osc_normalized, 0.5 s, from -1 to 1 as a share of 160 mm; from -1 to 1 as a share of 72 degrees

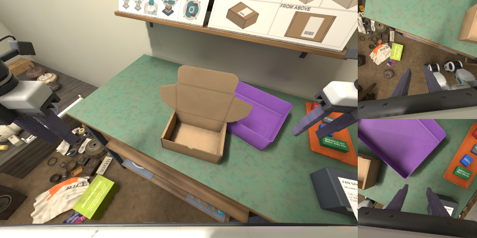R 368 -379 171, 6 -1 -100, -13 -99 0, 58. L 330 302 199, 0 0 -100, 0 -100 0, 39. Base. Head 0 52. Camera 146 0 516, 62 0 -78, 0 -100 0

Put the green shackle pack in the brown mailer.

[0.172, -0.827, -0.224, -0.014, -0.061, -0.121, -0.51, 0.000, 0.000, 0.000, 0.000, 0.000, 0.000, 0.38, 0.000, 0.000, 0.000, 0.000, 0.000]
